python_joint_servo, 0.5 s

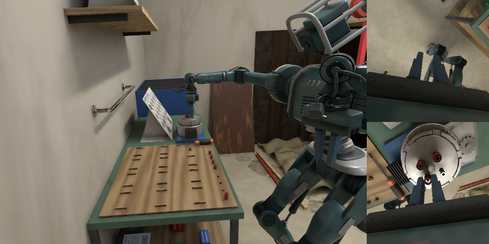R joints 98 73 -98 75 -88 91 -161, 456 -532 148, -1 0 -100, -29 -96 0, 15. L joints 97 86 -68 126 109 -113 61, 298 361 266, -1 0 -100, 30 -95 -1, 21. Torso joints 326. Base. Camera 703 823 536, -13 -94 -30, -99 16 -5
right.servo_j([1.712, 1.279, -1.710, 1.308, -1.527, 1.586, -2.817])
right.gripper.move(0.015)
left.servo_j([1.696, 1.504, -1.192, 2.203, 1.895, -1.973, 1.071])
left.gripper.move(0.021)
torso.move(0.326)
base.move(0.000, 0.000, 0.000)

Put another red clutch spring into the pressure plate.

right.servo_j([1.709, 1.280, -1.710, 1.308, -1.527, 1.582, -2.817])
right.gripper.move(0.030)
